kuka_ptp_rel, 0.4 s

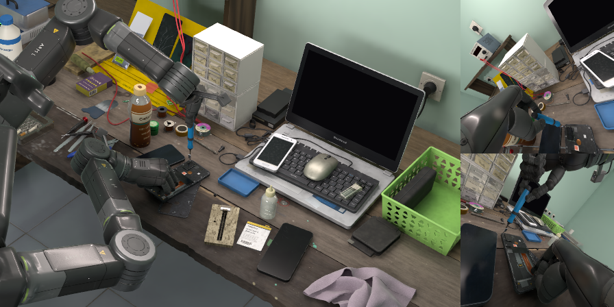R joints 84 -20 -91 88 8 -105 96, 472 230 18, 42 7 -91, 91 -2 42, 0, tips 21 44 80, 18 45 124, 6 43 74, -10 40 66, -22 38 60. L joints -40 133 59 104 76 -103 112, 540 348 138, -5 12 -99, -41 -91 -9, 2, tips 16 -34 123, 16 -57 125, 7 -45 62, -10 -43 56, -22 -42 51. Torso joints 129. Camera 329 -1141 1264, 16 76 -63, 99 -15 7

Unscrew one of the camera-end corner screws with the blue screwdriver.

R: PTP_REL {A1 0.06, A2 -0.12, A3 0.01, A4 0.00, A5 -0.01, A6 -0.14, A7 -0.02}
L: PTP_REL {A1 -1.63, A2 7.05, A3 -2.62, A4 -12.17, A5 11.43, A6 -7.17, A7 15.02}
L: GRIP(0.0)
